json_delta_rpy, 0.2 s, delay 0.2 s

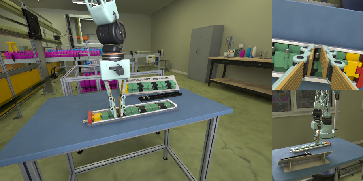R 395 -383 46, 0 0 -100, -1 100 0, 16. Camera -152 -304 324, 91 -29 -31, -31 -95 -3

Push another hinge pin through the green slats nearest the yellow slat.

{"arm": {"position": {"x": 16.9, "y": -23.0, "z": 4.6}}}
